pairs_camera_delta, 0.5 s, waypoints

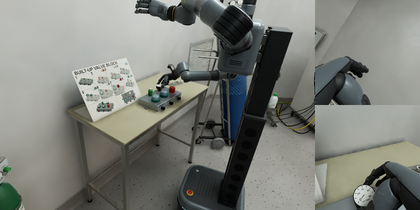R 19 -133 1461, -57 80 16, -25 -36 90, 26, tips 17 16 123, 26 72 124, 6 45 64, -14 43 56. L -40 -468 995, -44 -24 86, 86 16 49, 96, tips 17 13 122, 29 -106 123, 6 -107 125, -18 -107 121. Base. Camera 1493, 5 -88 -47

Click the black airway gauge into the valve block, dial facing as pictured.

R: position x=+0 y=+10 z=+6 rotation rx=-0.1 ry=+0.2 rz=-0.3 grip=-15 thumb thumb_x=+5 thumb_y=+29 thumb_z=-7 index index_x=-2 index_y=-27 index_z=-9 middle middle_x=+0 middle_y=+0 middle_z=+0 ring ring_x=+0 ring_y=+0 ring_z=+0 | L: position x=-1 y=+0 z=+1 | base forward=+0 left=+0 turn_left=+0.0
